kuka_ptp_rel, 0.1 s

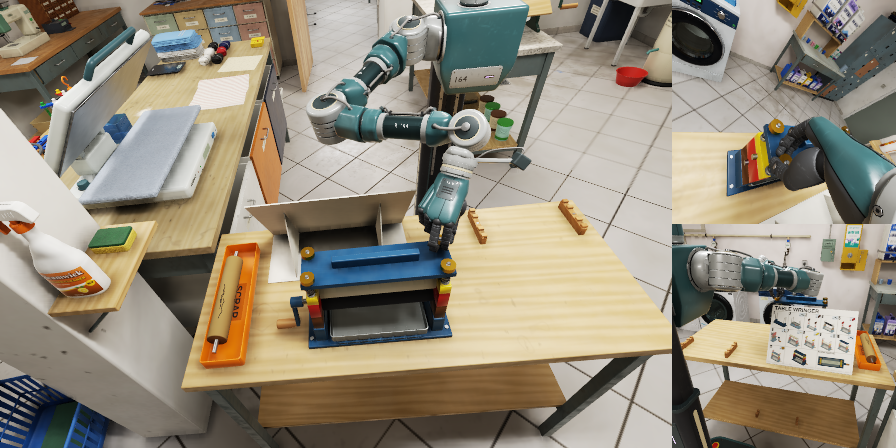R joints 75 41 -75 106 41 -98 90, 594 -145 1076, 3 -1 -100, 84 -54 3, 7, tips 25 40 121, 23 59 123, 6 66 125, -10 43 56, -22 42 51. Torso joints 799. Base. Camera 1078 -309 1630, -70 -8 -71, -2 100 -10

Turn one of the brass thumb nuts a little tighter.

PTP_REL {A1 0.01, A2 0.08, A3 0.02, A4 0.20, A5 0.01, A6 -0.08, A7 0.08}
GRIP(0.0)
SET_thumb({thumb_x -2.9, thumb_y -1.6, thumb_z 0.9})
